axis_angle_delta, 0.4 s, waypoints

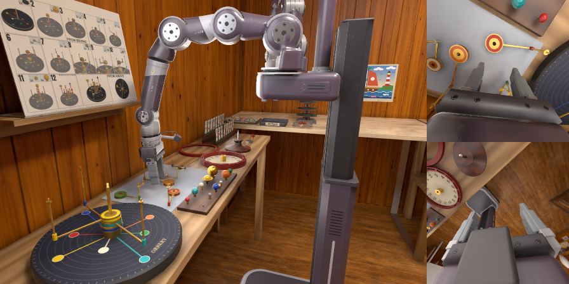R 177 -447 297, 0 0 -100, -47 -88 0, 94. L 452 272 73, -11 -3 -99, -25 97 0, 58. Base. Camera -37 1040 426, 33 -91 -24, -94 -34 0

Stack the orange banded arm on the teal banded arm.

right position: 0.0 0.0 0.0; rotation: 0.89 0.46 0.00 0.1
left position: 1.7 -9.2 -1.8; rotation: 0.09 -0.20 0.98 28.0
base: 0.0 0.0 0.0
